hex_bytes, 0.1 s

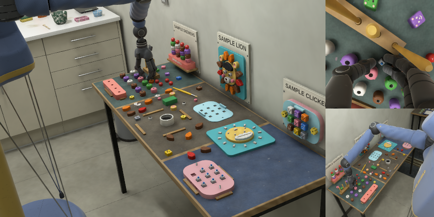R -198 910 2229, 0 100 0, 81 0 -59, 17, tips 0 -21 177, 15 18 178, -15 19 178. Base. Camera 1735, -5 45 89, 99 11 0

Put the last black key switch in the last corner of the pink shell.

800800800800800800F298008008008007F17F48007F3800800800800
